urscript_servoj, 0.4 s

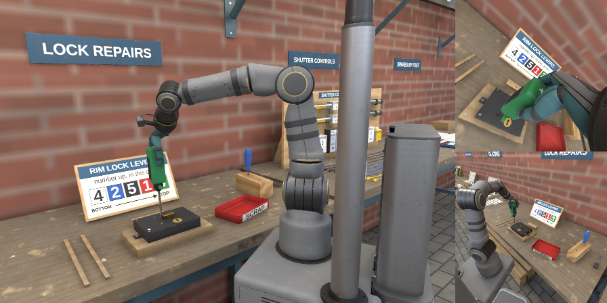R joints 82 2 100 100 -34 59 66, 487 61 1147, 2 6 -100, 82 -57 -2, 36, tips 13 14 105, 19 62 106, 5 63 105. Torso joints 573. Base. Camera -126 743 1352, 47 -86 -20, -88 -47 -3
servoj([1.4228, 0.0424, 1.7468, 1.7500, -0.5903, 1.0287, 1.1561])
rq_move(141)
set_thumb([0.013, 0.014, 0.105])
set_index([0.019, 0.062, 0.106])
set_middle([0.005, 0.063, 0.105])
set_torso([0.573])
set_base([0.000, 0.000, 0.0000])

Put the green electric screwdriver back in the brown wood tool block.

servoj([1.4184, 0.0616, 1.7584, 1.7025, -0.5989, 1.0818, 1.1414])
rq_move(189)
set_thumb([0.013, 0.042, 0.097])
set_index([0.019, 0.049, 0.102])
set_middle([0.005, 0.049, 0.101])
